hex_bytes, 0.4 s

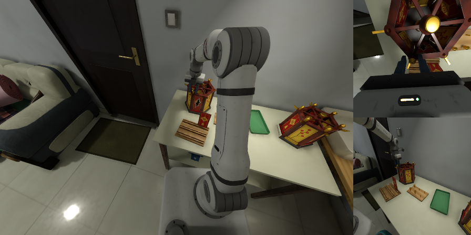R 108 501 615, 0 100 0, 95 0 -31, 32. Base. Camera 706, 0 79 62, 100 0 0

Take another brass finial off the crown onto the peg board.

8027FF807800800800FFF800800800
